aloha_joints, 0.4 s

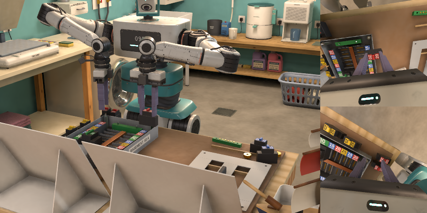R joints 116 25 -113 123 -76 69 -21, 336 -76 109, 2 0 -100, -93 -36 -2, 58. L joints 88 46 -77 111 -87 101 -114, 422 192 148, 0 0 -100, -2 100 0, 41. Torso joints 347. Base. Camera 1817 979 749, -83 -44 -34, -46 89 -1
[1.538, 0.799, -1.349, 1.932, -1.522, 1.766, -1.983, 0.32, 2.027, 0.443, -1.970, 2.144, -1.329, 1.198, -0.361, 0.46, 0.347, 0.000, 0.000, 0.000]

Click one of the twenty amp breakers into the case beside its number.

[1.567, 0.566, -1.387, 1.805, -1.532, 1.747, -1.892, 0.25, 2.059, 0.482, -2.005, 2.303, -1.361, 1.151, -0.025, 0.46, 0.346, 0.000, 0.000, 0.000]
